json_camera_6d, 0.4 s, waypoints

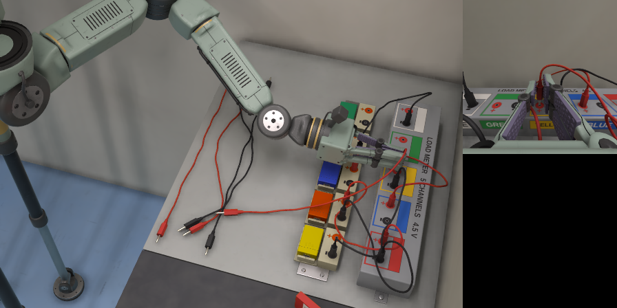R 321 3 1275, 95 27 -14, -30 73 -61, 12. Base. Camera 1084, -1 -64 -77
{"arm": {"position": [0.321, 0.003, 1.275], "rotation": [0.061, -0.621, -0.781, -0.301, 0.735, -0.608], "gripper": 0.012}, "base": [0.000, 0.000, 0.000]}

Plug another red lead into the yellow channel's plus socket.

{"arm": {"position": [0.321, 0.008, 1.281], "rotation": [0.061, -0.622, -0.781, -0.301, 0.734, -0.609], "gripper": 0.009}, "base": [0.000, 0.000, 0.000]}
